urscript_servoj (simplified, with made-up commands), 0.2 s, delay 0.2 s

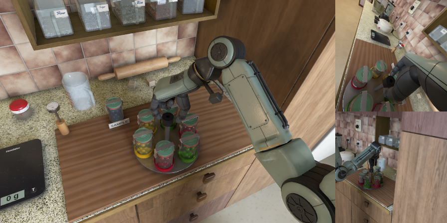R joints 2 8 110 28 -93 -44, 559 88 156, 1 0 -100, 65 76 0, 25, tips 20 26 149, 20 87 150, 8 53 89, -13 48 80. Torso joints 844. Base. Camera 185 336 654, 58 -38 -73, -51 -86 4
servoj([0.0419, 0.1388, 1.9262, 0.4923, -1.6161, -0.7719])
rq_move(200)
set_thumb([0.020, 0.026, 0.149])
set_index([0.020, 0.087, 0.150])
set_middle([0.008, 0.053, 0.089])
set_ring([-0.013, 0.048, 0.080])
set_torso([0.844])
set_base([0.000, 0.000, 0.0000])

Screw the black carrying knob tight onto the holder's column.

servoj([0.0698, 0.3349, 1.6496, 0.6979, -1.9258, -1.3475])
rq_move(199)
set_ring([-0.014, 0.048, 0.079])
set_base([0.000, 0.000, -0.0003])
